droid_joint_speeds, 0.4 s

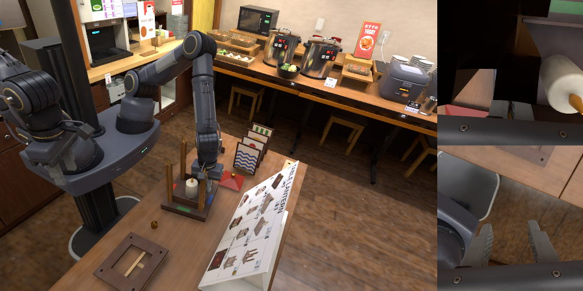R joints -1 -20 -3 129 -22 72 -21, 240 -282 312, 0 0 -100, 45 -89 -1, 42. L joints -15 55 3 98 -44 36 -26, 481 62 76, 9 2 -100, -98 -20 -9, 4. Torso joints 584. Base. Camera 733 -510 772, -30 74 -61, 89 45 11

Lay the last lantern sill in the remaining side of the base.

[0.00, 0.00, 0.00, 0.00, 0.00, 0.00, 0.00, 0.62, 0.00, -0.02, 0.01, 0.01, 0.01, 0.02, 0.00, 0.84, 0.000, 0.000, 0.000, 0.000]
